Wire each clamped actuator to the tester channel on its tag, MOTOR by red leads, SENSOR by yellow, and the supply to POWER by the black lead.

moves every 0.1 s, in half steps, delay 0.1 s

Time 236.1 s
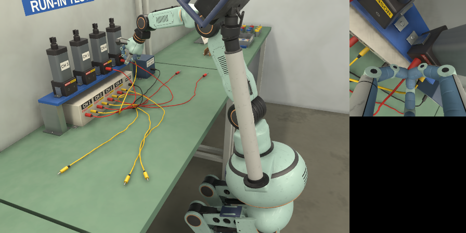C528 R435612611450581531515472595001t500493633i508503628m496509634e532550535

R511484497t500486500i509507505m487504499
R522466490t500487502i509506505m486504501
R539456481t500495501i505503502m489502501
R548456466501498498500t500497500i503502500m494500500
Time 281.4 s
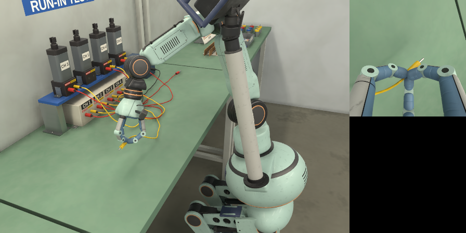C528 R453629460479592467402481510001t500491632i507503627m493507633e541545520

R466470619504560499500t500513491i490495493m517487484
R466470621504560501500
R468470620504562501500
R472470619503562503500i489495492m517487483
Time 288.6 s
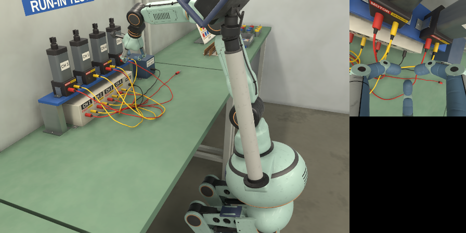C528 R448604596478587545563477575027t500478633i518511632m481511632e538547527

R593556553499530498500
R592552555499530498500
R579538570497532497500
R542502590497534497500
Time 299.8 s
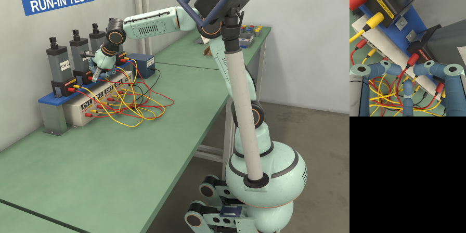C528 R415606548451581531516473595026t500479633i518510633m480510632e534548523

R574450468t500494500i505503500m497503501
R579450467t500486503i512507503m489507504
R576456471m489507503
R559466476
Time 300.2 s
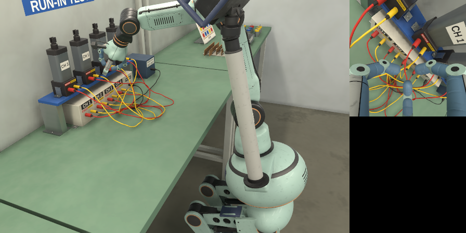C528 R431596542451581531516473595041t500471634i524514634m476514634e551543522

R538478484
R517490493
hold
R500502500
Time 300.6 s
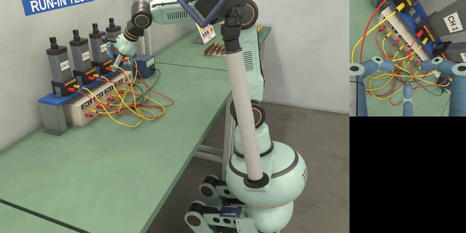C528 R438591539451581531516473595052t500466635i529517636m470517635e556542523

R500502500
hold
hold
hold
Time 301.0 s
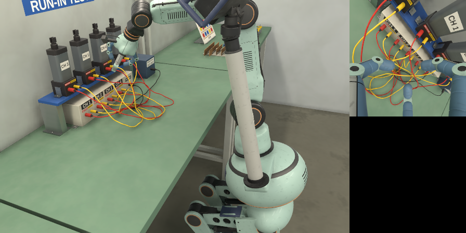C528 R438592539451581531516473595052t500466635i529517636m470517635e556542523

hold
hold
hold
hold
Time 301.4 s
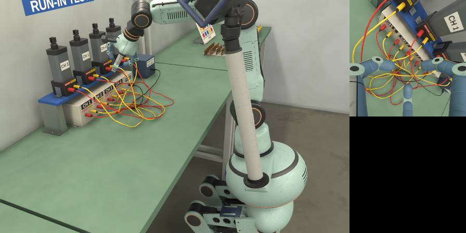C528 R438592539451581531516473595052t500466635i529517636m470517635e556542523

hold
hold
hold
hold
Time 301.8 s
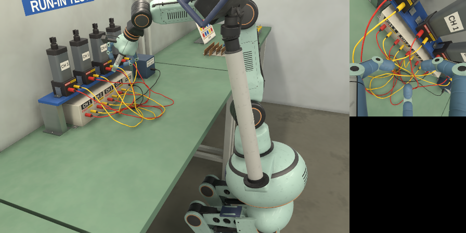C528 R438592539451581531516473595052t500466635i529517636m470517635e556542523

done
